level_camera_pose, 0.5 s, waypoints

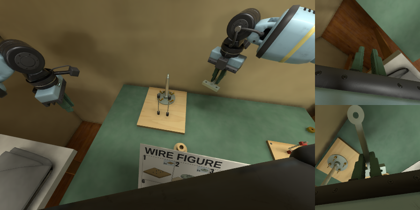R 255 335 401, 0 100 0, 71 0 -70, 11. L -348 369 281, 0 100 -1, 34 -1 -94, 17. Base. Head -10 52. Camera 531, 0 79 62, 100 0 0
R564584350500600500571500430011 L413592320500600499534499406017 B500500500 E500500

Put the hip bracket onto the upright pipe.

R517578351500600500597500475000
